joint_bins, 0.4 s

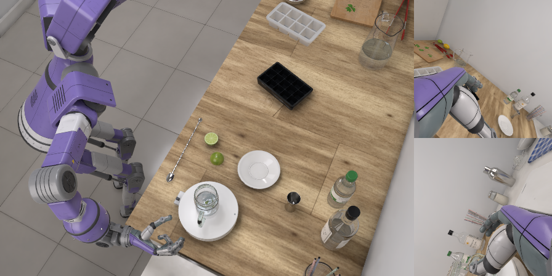R joints 68 121 -122 108 -81 -80 -76, 216 -613 139, 97 18 16, 20 -97 -12, 60, tips 15 9 125, 24 84 125, 7 85 125, -10 40 66. L joints 100 35 -21 103 -92 84 -102, 502 64 411, -16 -89 -42, -99 13 10, 96, tips 15 12 123, 21 -106 124, 4 -106 125, -13 -107 122. Torso joints 424. Camera 265 -993 1336, 10 47 -88, 95 -31 -5

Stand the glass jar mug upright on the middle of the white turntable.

126 132 126 127 125 126 133 159 128 128 128 128 128 128 128 128 128 128 128 128 128 128 128 128 128 128 128 255 128 128 128 128 128 128 128 128 128 128 128 128 128
